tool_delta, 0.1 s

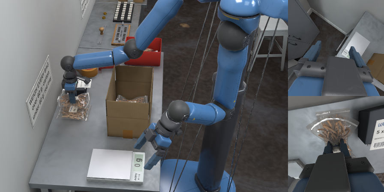R -341 1211 1410, 0 100 0, 1 0 100, 27. L 19 1010 861, -53 82 -21, -37 0 93, 94. Base. Camera 2112, 1 64 77, 100 -2 0

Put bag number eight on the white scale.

R497500485500500500499 L500500500500500500501 B500500500
